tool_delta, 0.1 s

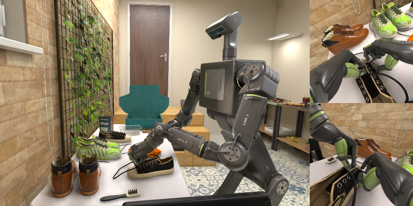R -85 425 896, -11 74 -67, -86 -40 -30, 3, tips 18 33 106, 18 61 108, 7 42 72, -10 40 65, -22 40 58. L -68 413 865, -1 96 28, 100 -1 7, 0, tips 19 -38 126, 21 -53 126, 6 -45 63, -10 -43 56, -22 -41 51. Base. Camera 467, 0 13 99, 100 -2 0

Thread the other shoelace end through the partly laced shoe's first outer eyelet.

R500500500500500500502t500499500i500501500m500501502r500500501l500500501 L500501504500500500501t498481493i498518493m500500500r500500500l500500500 B500500500
